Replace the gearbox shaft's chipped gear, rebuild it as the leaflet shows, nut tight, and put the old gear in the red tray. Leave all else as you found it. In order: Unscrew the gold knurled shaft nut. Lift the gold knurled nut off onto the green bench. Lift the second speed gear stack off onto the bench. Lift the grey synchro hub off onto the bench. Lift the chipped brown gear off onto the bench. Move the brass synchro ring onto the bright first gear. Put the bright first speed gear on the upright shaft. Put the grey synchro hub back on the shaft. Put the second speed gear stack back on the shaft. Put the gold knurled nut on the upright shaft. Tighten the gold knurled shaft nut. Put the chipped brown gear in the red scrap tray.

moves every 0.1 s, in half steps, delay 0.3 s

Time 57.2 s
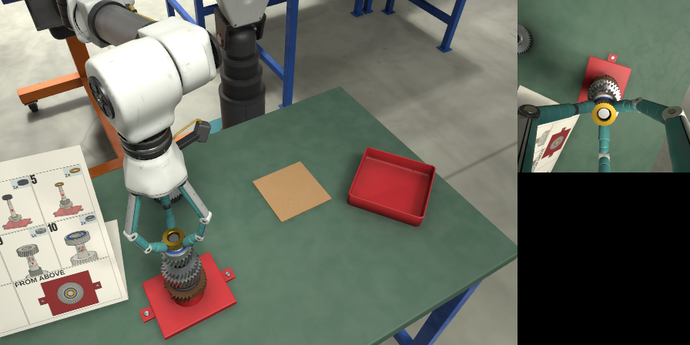C548 R465643346500600500537500407027t500480698i517511699m483510699e427587430

R501494504500346500500t500521493i473481488m531484487
R502494506500346500500t500523493i471480487m533483486
R500496507498346501500t500519494i475483489m528486488e508502497
R500496507498346501500t500516495i479485491m525488490
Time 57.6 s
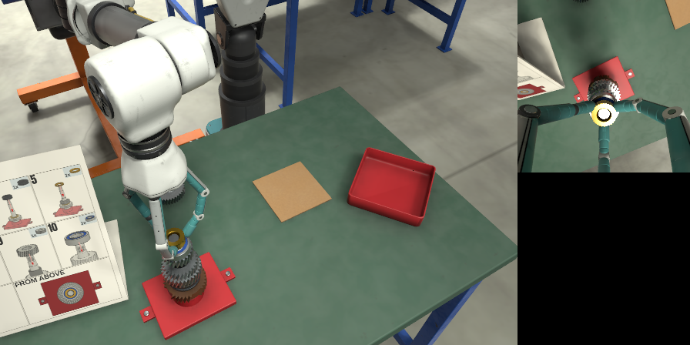C548 R465643346500600500594500465028t500480698i517511699m483510699e427587430

R500494507500346500500t500519494i476484490m528486489
R499496506500346500500t500522493i473482488m531485487
R499496506500346500500t500523492i472481487m533484486
R500496507498346501500e506504498
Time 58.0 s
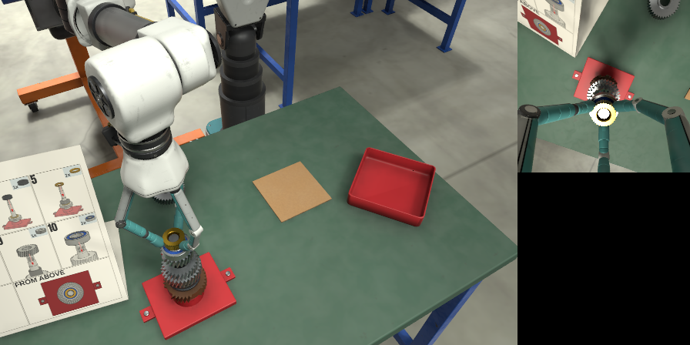C548 R465643346500600500589500546027t500480698i517511699m483510699e427588430

R500496507498346501500
R499494506500352500500t500517494i478486491m525488490
R499496506500388500500t500506499i492495498m508496498
R499496506500430500500t500499500i500501500m499500500
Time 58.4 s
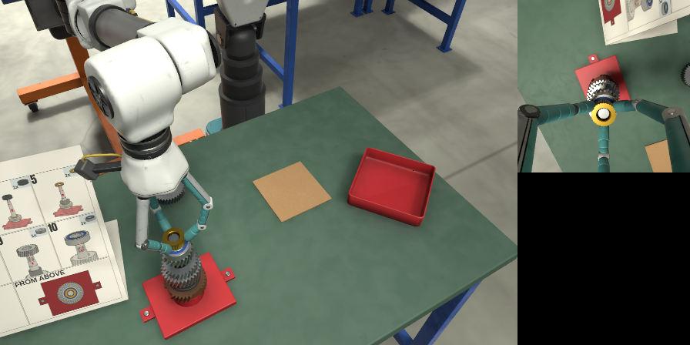C548 R465643346500600500526500597027t500480698i517511699m483510699e427589429

R499496506500466500500t500499500i501501500m499501500
Rt500499500i501501500m499502500
Rt500499500i502501500m499502500
Rt500498500i503501500m498502500
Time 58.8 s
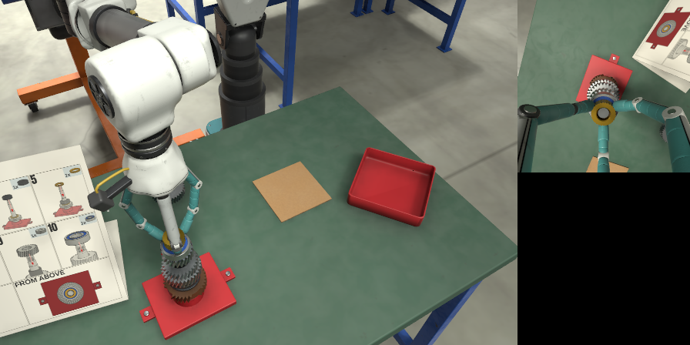C548 R465643346500600500461500592029t500478699i518511699m482510699e427589429

hold
hold
R502496503498540501500i501501500m498501500
R502496503498582501500t500499500i502501500e507496502
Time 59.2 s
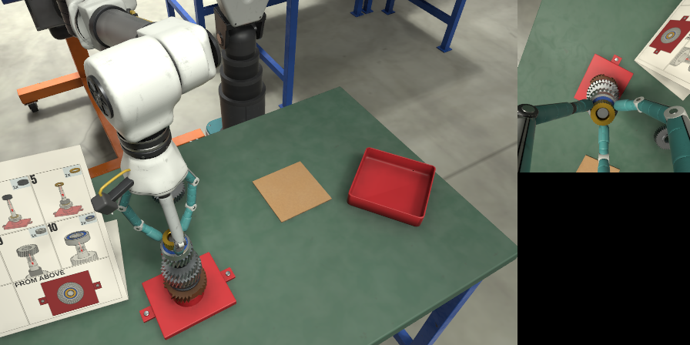C548 R464643346500600501456500590034t500476699i520512699m480512699e428589429

R502496503500616500500
R501496504500632500500
R501496504500636500500
R501498504500638500500e507502500
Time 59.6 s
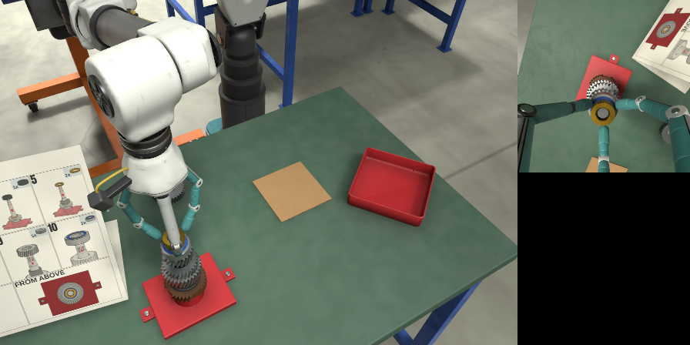C548 R465643346500600500470500596038t500475699i522513699m478513700e428589429

R502498506500638500500
R501496504500638500500t500499500
R501496504500638500500e508496501
R499496506500640500500
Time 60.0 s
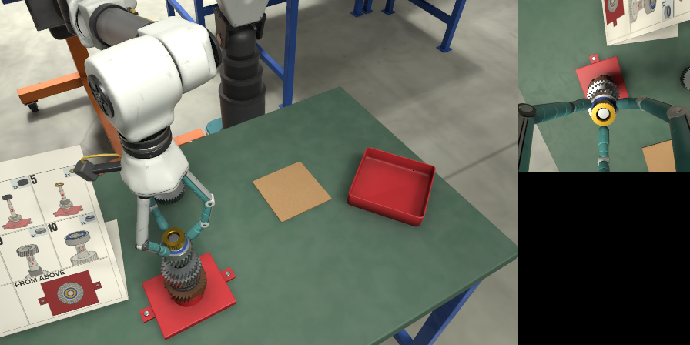C548 R465643346500600500541500591040t500474699i523514699m477513700e428589429

R502496506500640500500
R501498504500640500500
R501498504500638500500e509500498
R501498504500638500500
